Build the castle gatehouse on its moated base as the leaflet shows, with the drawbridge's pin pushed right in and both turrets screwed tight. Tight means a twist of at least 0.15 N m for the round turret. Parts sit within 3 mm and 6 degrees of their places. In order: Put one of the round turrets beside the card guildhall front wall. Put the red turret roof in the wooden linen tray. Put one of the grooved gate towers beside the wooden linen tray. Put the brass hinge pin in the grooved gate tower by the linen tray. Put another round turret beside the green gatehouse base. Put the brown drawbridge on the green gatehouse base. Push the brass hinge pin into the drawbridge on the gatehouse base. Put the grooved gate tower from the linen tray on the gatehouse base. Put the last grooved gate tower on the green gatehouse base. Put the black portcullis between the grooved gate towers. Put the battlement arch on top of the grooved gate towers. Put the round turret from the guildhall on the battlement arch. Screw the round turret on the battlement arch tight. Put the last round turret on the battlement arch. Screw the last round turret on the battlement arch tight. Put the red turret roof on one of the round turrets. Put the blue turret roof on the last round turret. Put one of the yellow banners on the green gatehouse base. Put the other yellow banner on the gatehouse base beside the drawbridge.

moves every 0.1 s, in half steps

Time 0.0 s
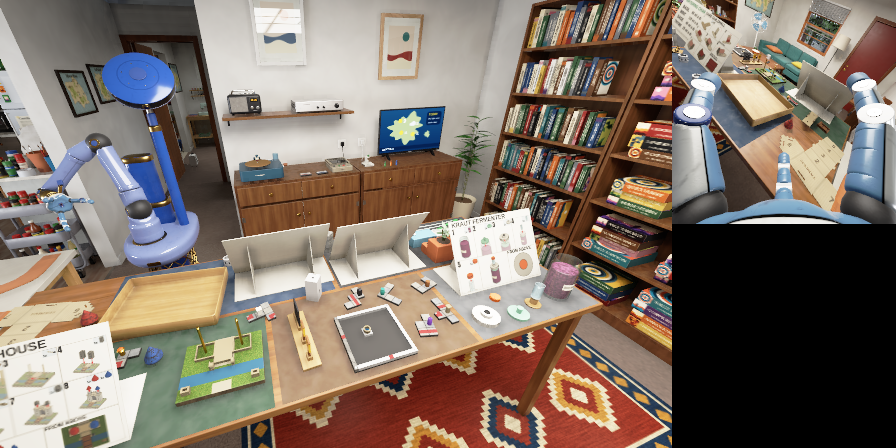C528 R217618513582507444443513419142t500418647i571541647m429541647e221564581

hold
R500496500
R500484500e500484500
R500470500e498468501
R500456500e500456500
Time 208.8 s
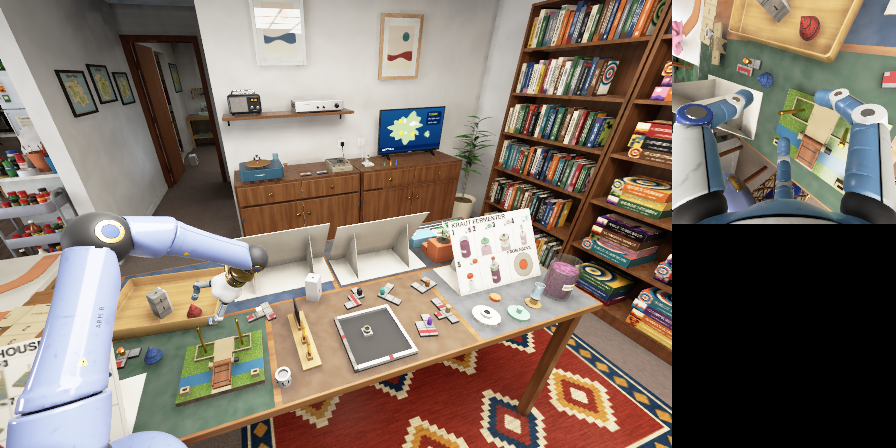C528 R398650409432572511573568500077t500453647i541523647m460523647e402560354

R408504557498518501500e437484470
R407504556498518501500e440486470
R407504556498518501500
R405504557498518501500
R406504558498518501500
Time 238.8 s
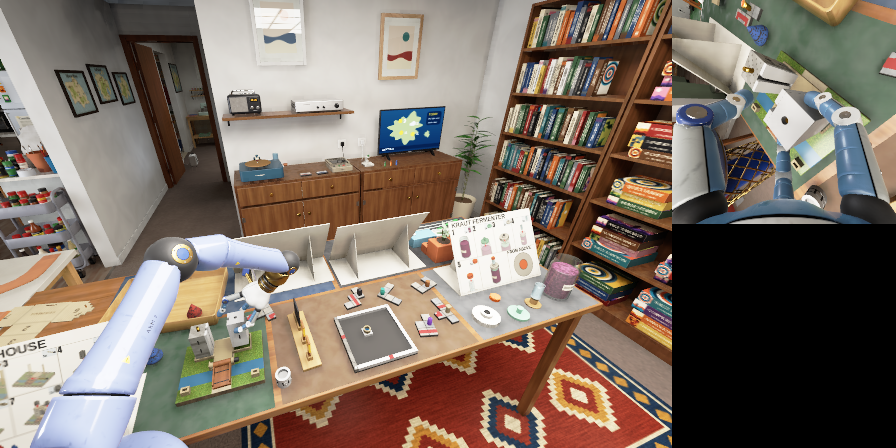C528 R416665407430569481565573521062t500453647i532517652m470516652e418581369

R502516506
hold
hold
hold
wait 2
R502506506
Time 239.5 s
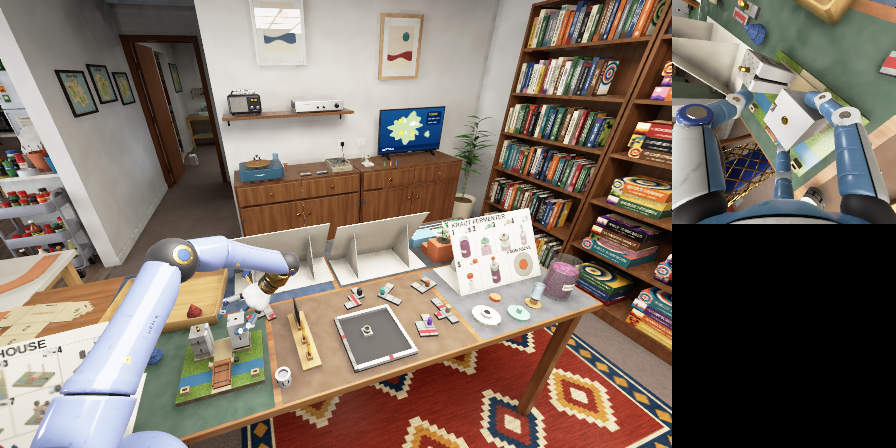C528 R416666407430569482566572521062t500453647i532517652m470516652e418582369

R504508505498500501500
R504510505
R502510503
R501512504
R502514506
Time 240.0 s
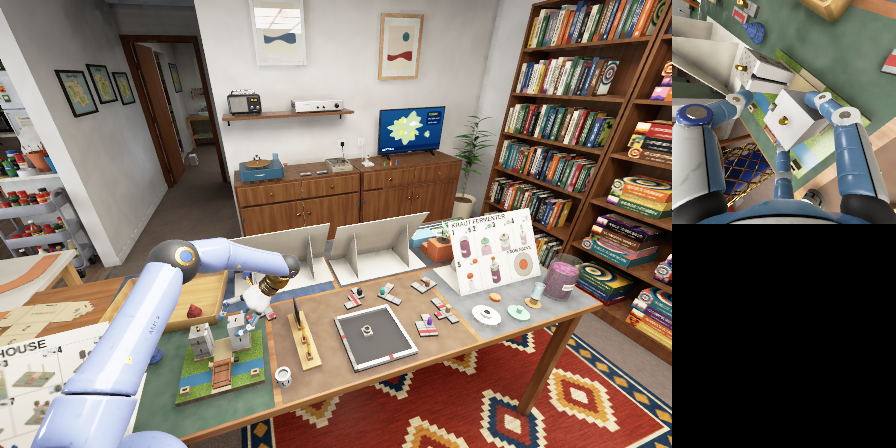C528 R416668407429568481565573521062t500453647i532517652m470516652e419583369

R502516506
R502518506
hold
hold
R501506504
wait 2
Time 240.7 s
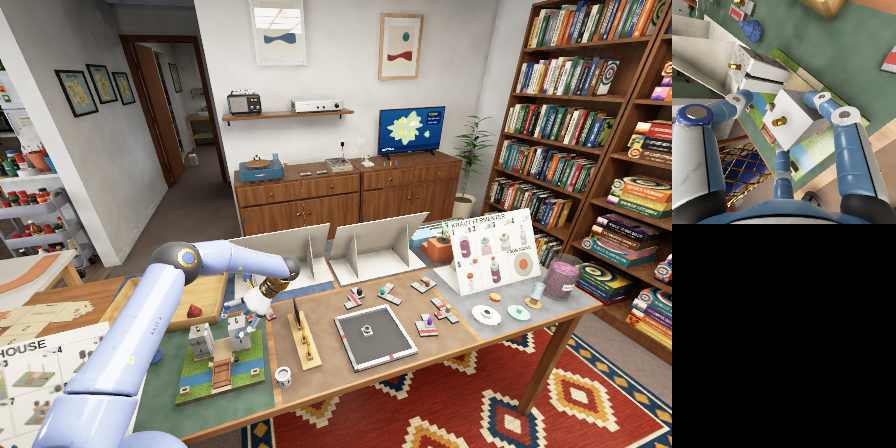C528 R416670407430568481565573521062t500453647i532516652m469516652e419585370

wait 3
Ri496500500m504500500
Ri499500500m501500500
Rt500499500i501501500m499501500
Rt500498500i501501500m499501500
Rt500497500i502502499m498502499
Rt500496500i502502499m498502499
Rt500492500i504504497m495504497
Ri505504496m494505496
Rt500496500i506505496m494505496
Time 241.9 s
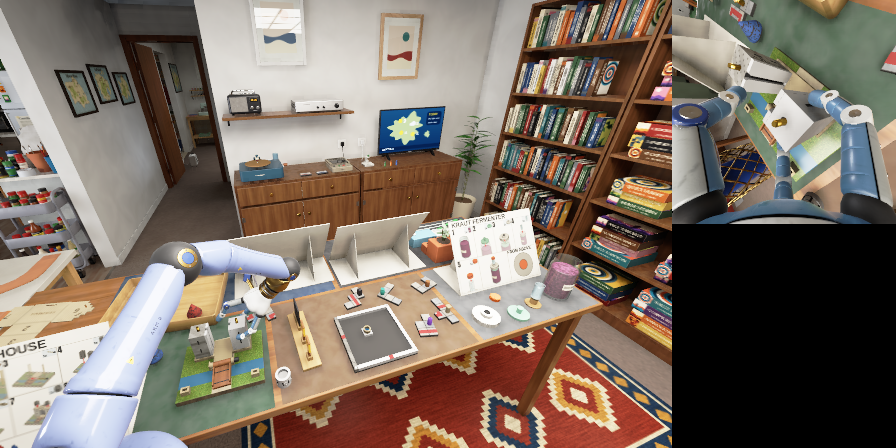C528 R416670407429568481565573521076t500445647i536520649m464520649e419585370

Rt500501500i503503497m497503497
Rt500503500
Rt500504500i499500499m501500499
Rt500504500
Rt500505500
R506496505t500505500i499500500
R510484507t500505500
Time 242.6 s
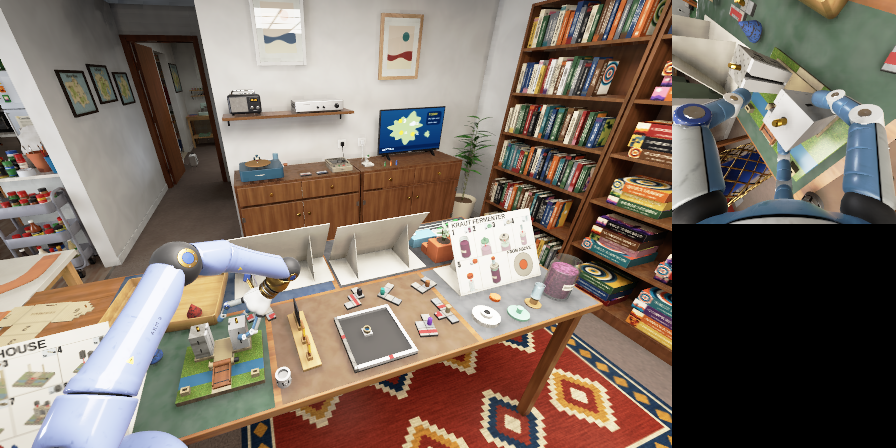C528 R416670407429568481565573521074t500451647i538522647m463522646e419585370

R514474509t500505500
R517470510t500504500
R517470510t500503500
R517470510
R513478508
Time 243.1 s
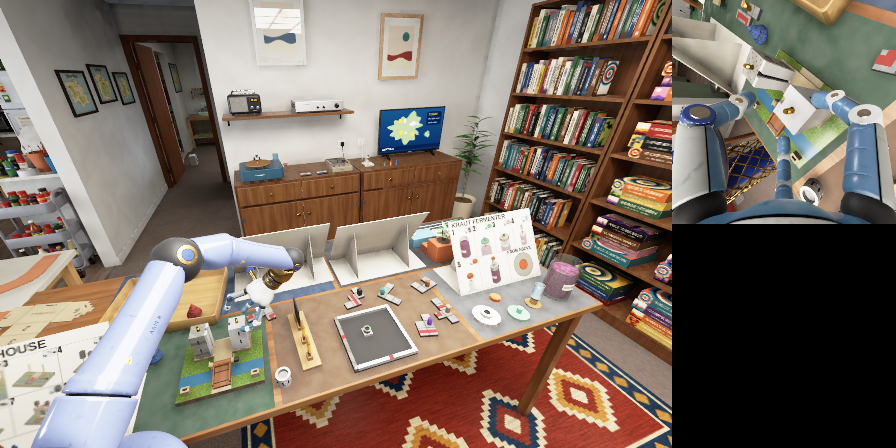C528 R420661408430569481565573521071t500457647i537522647m463522646e421581368

R508490507
hold
hold
hold
R532492519496520491500t500506500i495497500m505497500
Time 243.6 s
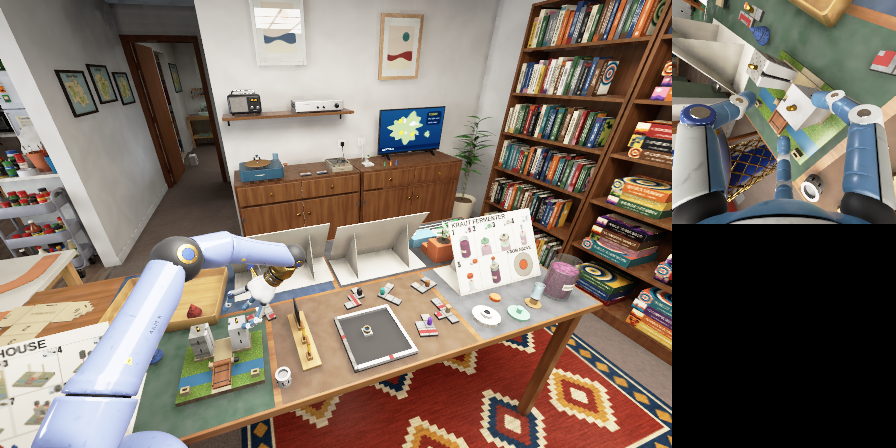C528 R421659409430569482566573520070t500457647i537522647m463522646e422581368

R557482532494542482500t500511500i490494500m509495500
R560484533494552479500t500512500i490494500m510494500e478448477
R548494527497554482500t500511500i490494500m510494500e466448475
R542500526498554484500t500503499i496498499m504498499
R546500525498554487500t500508498i491495497m509495498
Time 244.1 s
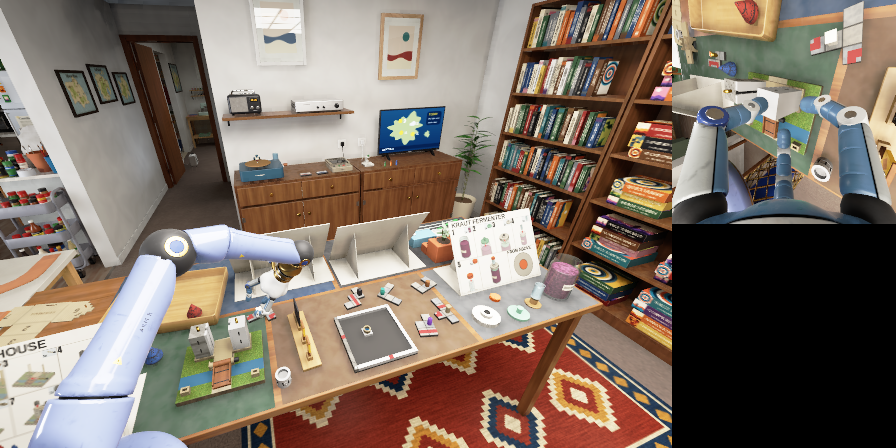C528 R435656416439579509577562482043t500471646i525515646m474515646e421575365

R550500527499556488500t500502500i498499500m503499500
R553504530500556490500t500504499i495497499m504498499
R550504530502556493500t500499501i501501501m499501501
R549504528504556495500m499500501
R544506525505556496500i502501501e466464481
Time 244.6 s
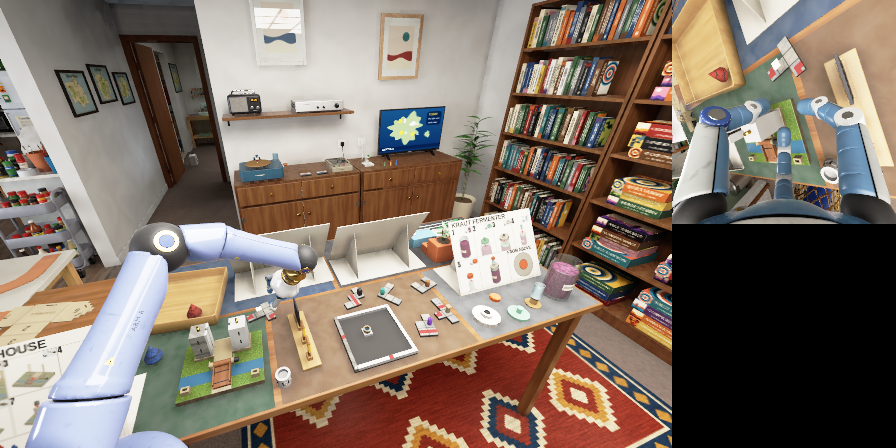C528 R448657423455582537561558446037t500473646i522513646m477514646e420570362

R541510524506556501500e467468483
R546520528507556502500e478478487
R553530530510552503500e486486491
R542532526510544503500e485488494
R526528518508532504500
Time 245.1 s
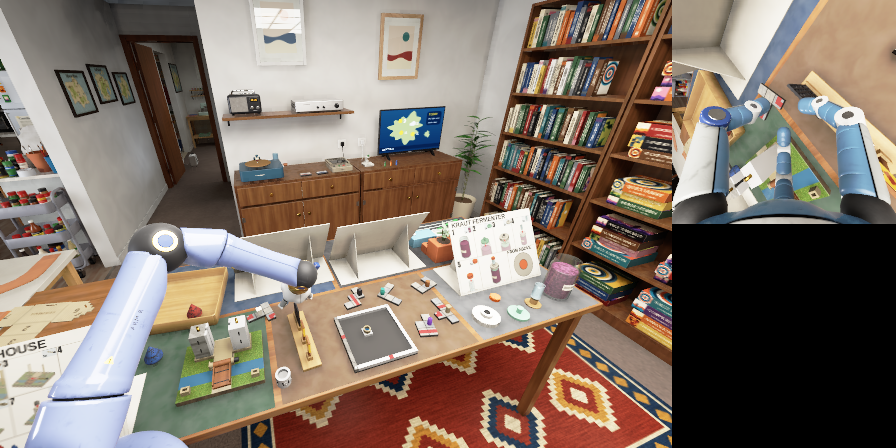C528 R459662429474577558530563429038t500473647i523514646m477513647e419570363

R512520509504518502500
R505510506
hold
hold
hold
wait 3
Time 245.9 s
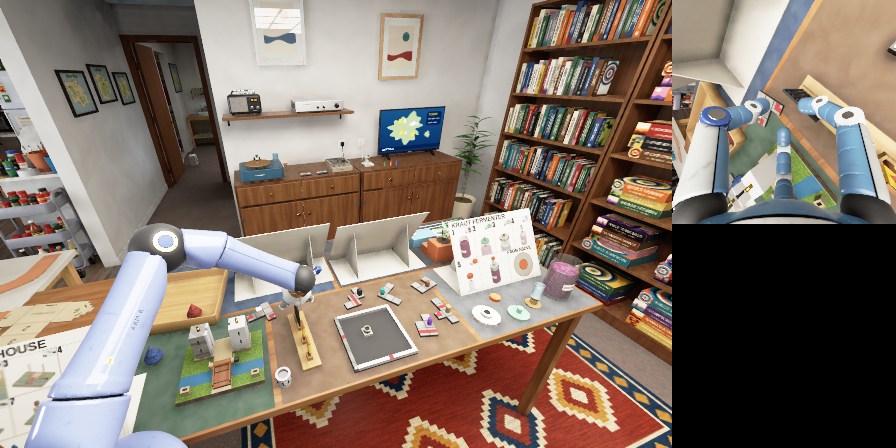C528 R460663430476576560526564428038t500473647i523514646m477513647e419570363

R502526513502500499500
R504546522
R505552524500498497500
R504544519
R502536513
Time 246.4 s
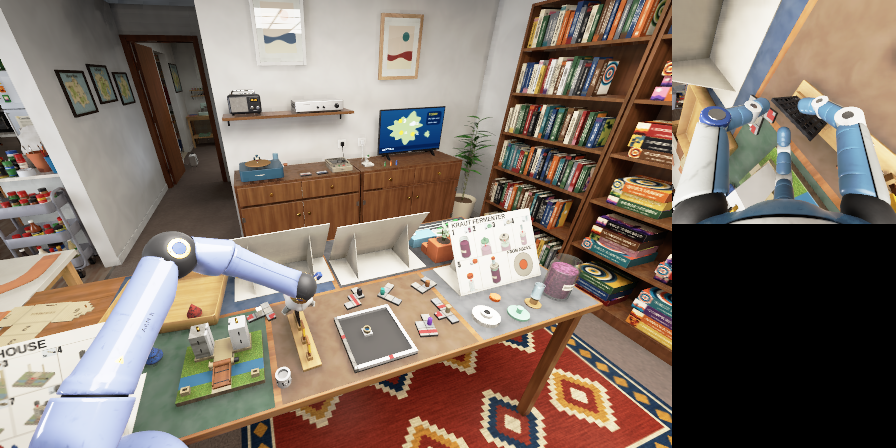C528 R460673433477576560528564429038t500473647i523514646m477513647e421577366

R501526512
R500516507
R502508503
hold
R504504505
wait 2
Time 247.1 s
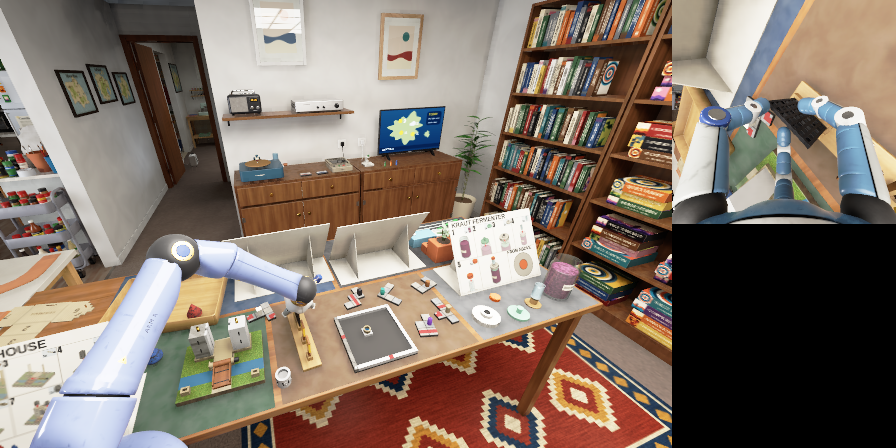C528 R460675434477576560528565429038t500473647i523514646m477513647e421579367

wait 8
Rt500492500i496498501m504498501
hold
Rt500492500
Rt500495500i496498501m504498501
Ri497498501m504498501
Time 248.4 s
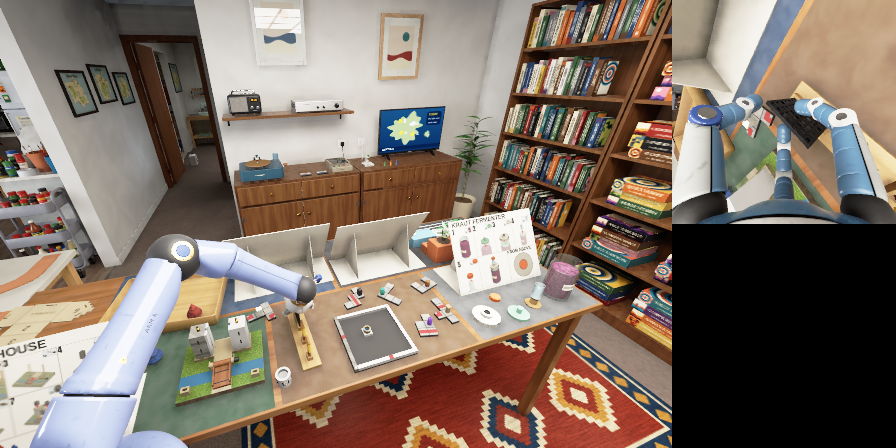C528 R460675434477576560528565429038t500463647i519511648m481511648e421579367

Ri497498501
Ri497498501m504498501
Ri496498500m504498500
Ri496497500m505497500
Ri495497499m506496499
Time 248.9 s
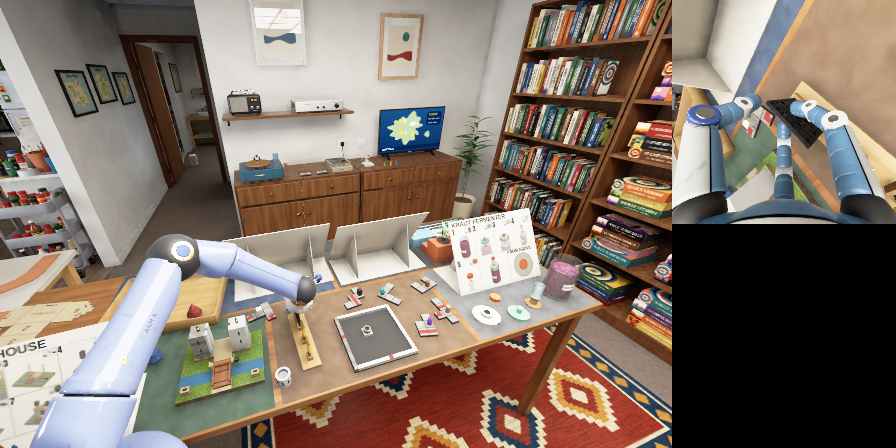C528 R460675434477576560528565429030t500463647i514508649m487508649e421579367

Ri494497499m506496498
Ri494497498m506497498
Ri495497498
Ri496497498m503498499
Ri493496497m504498498
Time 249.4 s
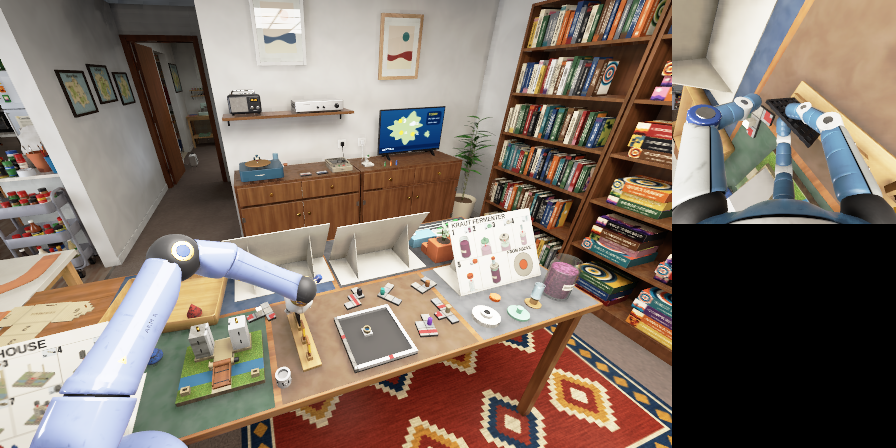C528 R460675434477576560528565429022t500463647i510505648m491504648e421579367

Rm506497497
Ri492497496m507498496
Ri491498496m508499496
R505502504i491499496m509501496
R505492504e477476490
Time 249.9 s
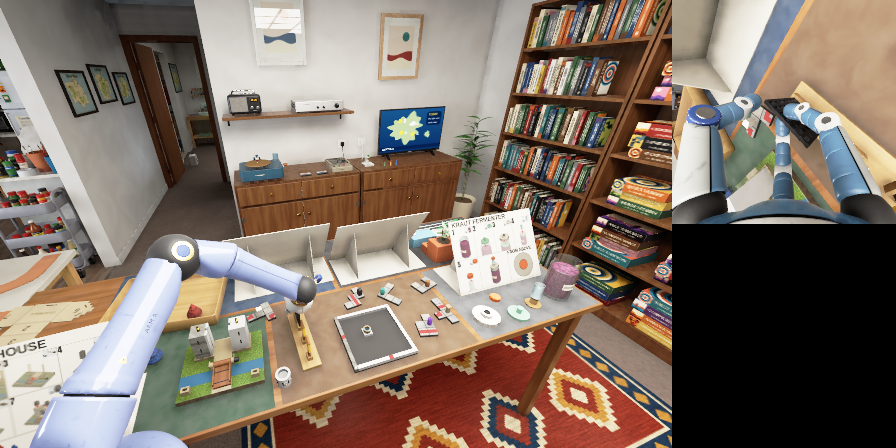C528 R460675434477576560528565429021t500463647i508503647m492503647e421579367

R502480503
R501476504
R504472505
R504448505496488498500
R502418506492474493500
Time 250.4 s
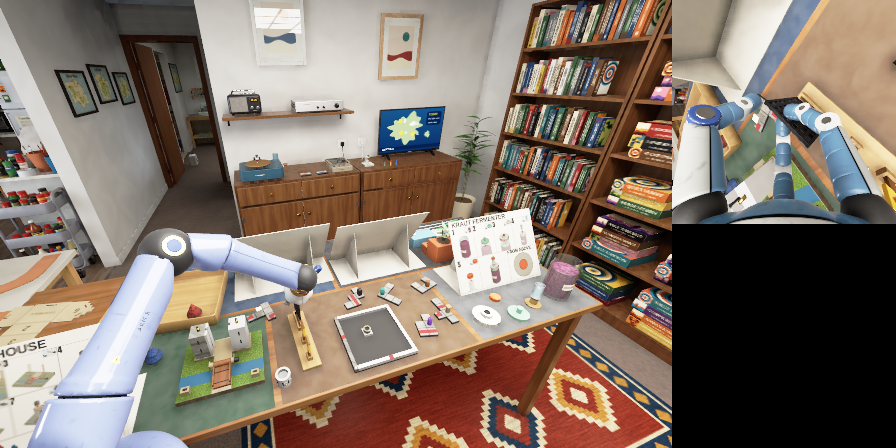C528 R460664434475578558533563430021t500463647i508504647m492504647e420574365

R504400505491466492500e487446470
R505394506490462493500e491452472
R502396506491460494500e498458474
R497402502492460496500e501462474
R481418494493460498500
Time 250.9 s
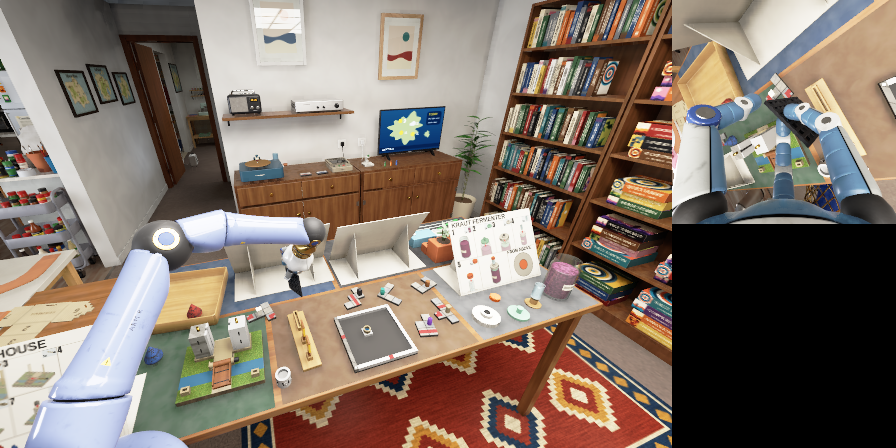C528 R459637433463583542559556442021t500463647i508504647m492504647e423568361

R465436487493460498500
R445460477494460499500
R427478470496458501500
R414492462497458502500
R407500457495458504500e434452462
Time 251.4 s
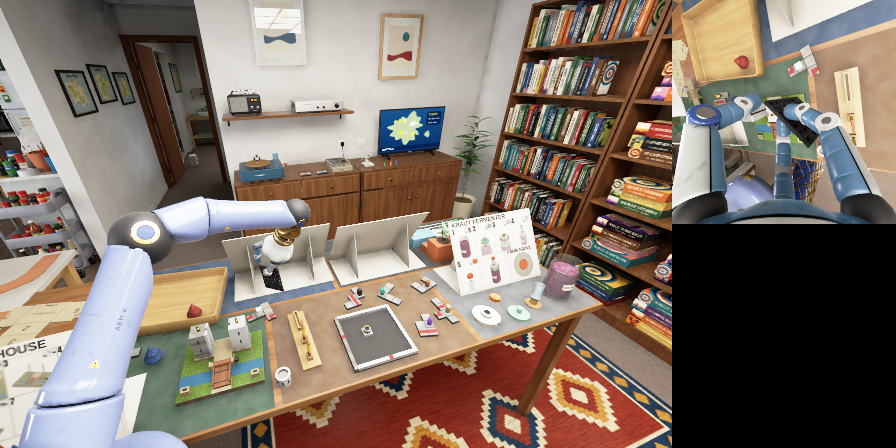C528 R441629423452584524577554465021t500463647i508504647m492504647e418561357

R403502455495458504500
R403502458496458505500
R405504457498458507500
R406506456496460508500
R411510459497460510500e453468461
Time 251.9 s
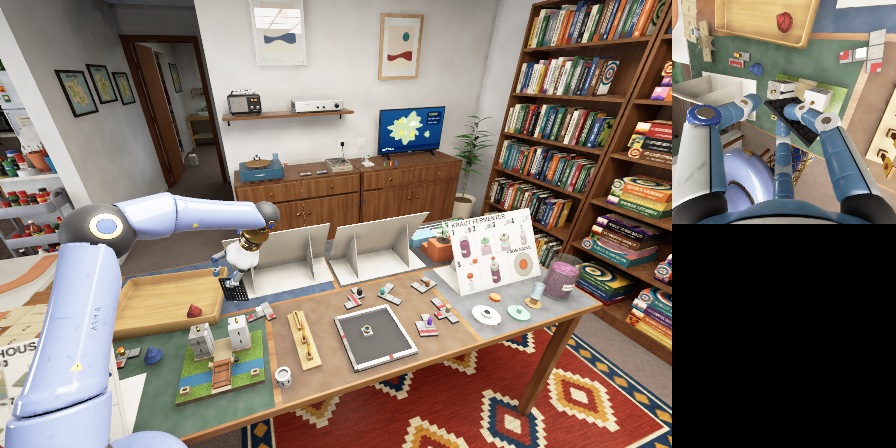C528 R415629410444582504582557493021t500463647i508504647m492504647e407554350

R422518466498458511500
R439544476500458513500
R456568485500462513500
R476574495500468510500
R493564500500476507500
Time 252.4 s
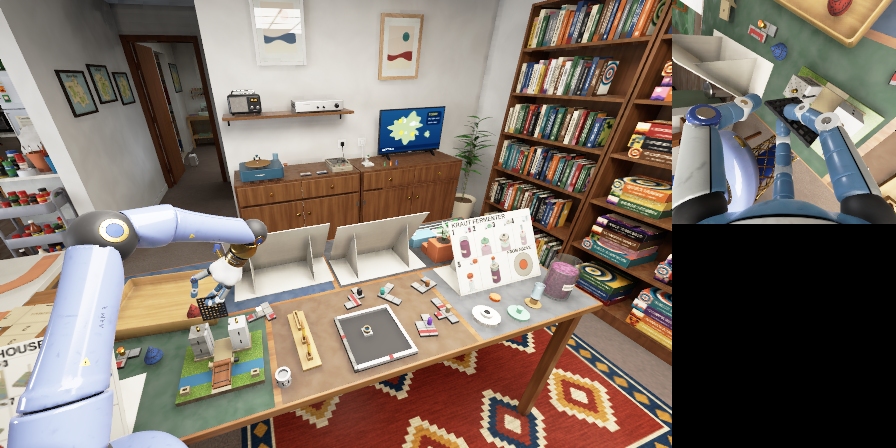C528 R403642403438577485575564520021t500463647i508504647m492504647e404559354

R501540504501486504500
R502518503500496503500
hold
hold
R502502506
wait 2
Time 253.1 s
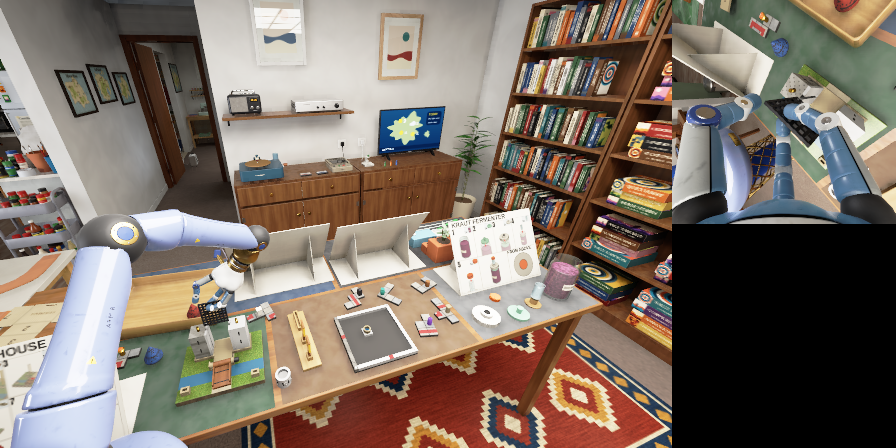C528 R403645403437576483573565522021t500463647i508504647m492504647e405562357

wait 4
R500508507502500499500
R500514507500502497500
R500516507500502497500
R500516507500502497500
hold
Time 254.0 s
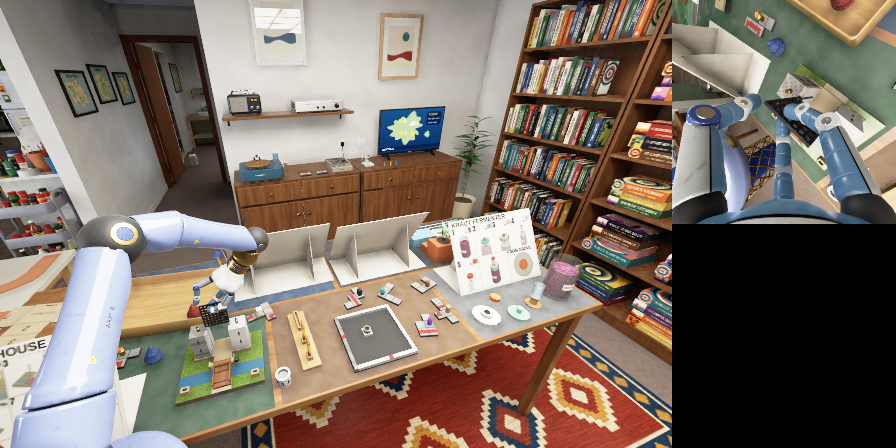C528 R403647404439577484574564522021t500463647i508504647m492504647e404562357

R501506504
R501508504
R502512506
R502516506
R502516506e479490488
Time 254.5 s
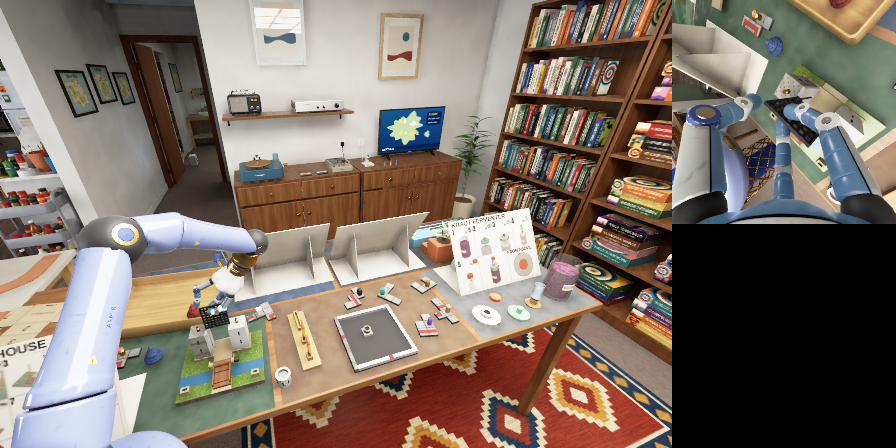C528 R402649404439577484574563522021t500463647i508504647m492504647e404563358

R501518504
R501518504
R504514505
hold
hold
